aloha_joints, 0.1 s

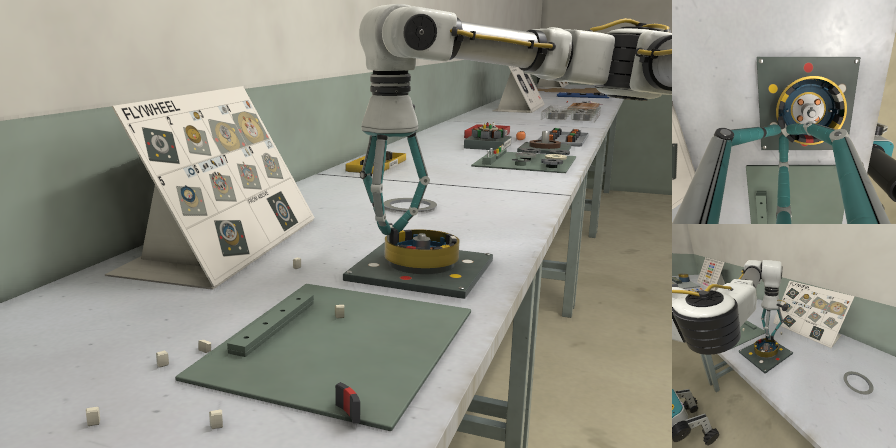R joints 87 68 -74 111 89 -98 -107, 557 -384 70, -1 0 -100, -87 50 1, 8, tips 0 -12 199, 10 5 199, -8 4 199. Torso joints 258. Base. Camera 207 598 356, 39 -88 -26, -91 -41 0
[1.523, 1.179, -1.298, 1.937, 1.550, -1.711, -1.871, 0.05, 0.000, -0.012, 0.199, 0.010, 0.005, 0.199, -0.008, 0.004, 0.199, 0.258, 0.000, 0.000, 0.000]

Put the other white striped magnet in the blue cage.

[1.515, 1.181, -1.300, 1.938, 1.544, -1.702, -1.873, 0.00, 0.000, -0.010, 0.198, 0.002, 0.002, 0.196, -0.002, 0.004, 0.197, 0.258, 0.000, 0.000, 0.000]
